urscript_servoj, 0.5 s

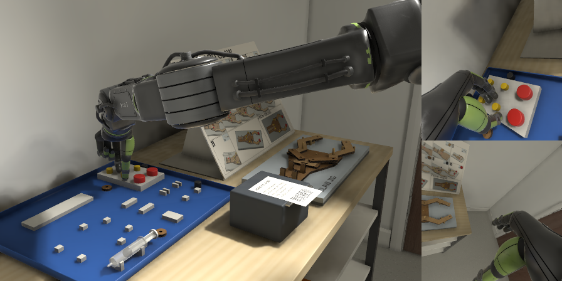R joints 115 46 -76 128 -93 100 -100, 380 -138 362, 0 0 -100, 100 0 0, 96, tips 15 -12 123, 21 106 124, 4 106 125, -13 107 122, -28 104 102. L joints 49 70 -61 61 94 -36 -17, 530 577 33, 5 0 -100, -100 -2 -5, 24, tips 15 -27 124, 23 -66 125, 6 -66 125, -10 -40 66, -21 -39 59. Torso joints 417. Base. Camera -465 675 450, 90 -28 -33, -29 -96 0
servoj([2.0141, 0.8114, -1.3207, 2.2337, -1.6183, 1.7369, -1.7409]) # right
rq_move(0) # right
set_thumb([0.015, -0.012, 0.123]) # right
set_index([0.021, 0.106, 0.124]) # right
set_middle([0.004, 0.106, 0.125]) # right
set_ring([-0.013, 0.107, 0.122]) # right
set_little([-0.028, 0.104, 0.102]) # right
servoj([0.8589, 1.2203, -1.0595, 1.0634, 1.6414, -0.6350, -0.2936]) # left
rq_move(192) # left
set_thumb([0.015, -0.027, 0.124]) # left
set_index([0.023, -0.066, 0.125]) # left
set_middle([0.006, -0.066, 0.125]) # left
set_ring([-0.010, -0.040, 0.066]) # left
set_little([-0.021, -0.039, 0.059]) # left
set_torso([0.417])
set_base([0.000, 0.000, 0.0000])

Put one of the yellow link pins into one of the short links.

servoj([2.0137, 0.8095, -1.3217, 2.2315, -1.6195, 1.7367, -1.7413]) # right
servoj([0.8553, 1.2196, -1.0607, 1.0644, 1.6403, -0.6312, -0.2915]) # left
rq_move(218) # left
set_thumb([0.015, -0.033, 0.124]) # left
set_index([0.023, -0.062, 0.125]) # left
set_middle([0.006, -0.062, 0.125]) # left
set_little([-0.021, -0.039, 0.060]) # left
set_base([0.000, 0.000, 0.0001])
